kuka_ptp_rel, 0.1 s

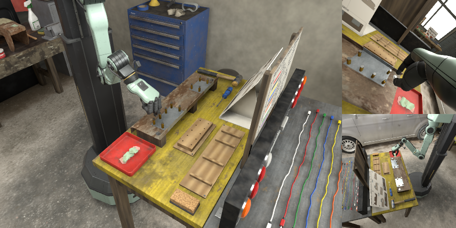R joints 10 -3 136 20 -97 -21, 484 18 950, 4 3 -100, 94 34 5, 4, tips 19 40 148, 22 73 150, 8 53 79, -13 51 71. Torso joints 665. Base. Camera 1221 -414 1628, -63 46 -63, 60 80 -1

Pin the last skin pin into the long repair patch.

PTP_REL {A1 0.73, A2 3.55, A3 -0.92, A4 -0.18, A5 -3.15, A6 -0.13}
GRIP(11.7)
SET_thumb({thumb_x -0.1, thumb_y -3.5, thumb_z 0.2})
SET_index({index_x -1.2, index_y 3.8, index_z 0.1})
SET_middle({middle_x 0.0, middle_y -2.9, middle_z 2.5})
SET_ring({ring_x 0.1, ring_y -1.5, ring_z 3.2})
